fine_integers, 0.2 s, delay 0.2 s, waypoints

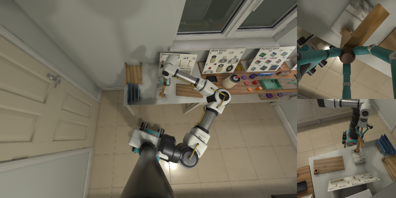R 543 26 310, 2 0 -100, 39 -92 1, 22, tips 0 -16 198, 16 10 198, -14 9 198. Base. Camera 43 13 1131, 34 12 -93, 33 -94 0
54316,2554,30990,30725,6233,286,2209,0,-1646,19779,1643,975,19825,-1427,881,19842,0,0,0

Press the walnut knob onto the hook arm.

54316,2554,29590,30709,6242,178,4360,0,1703,18375,-2889,-1549,17329,2843,-1864,17300,-39,42,-4
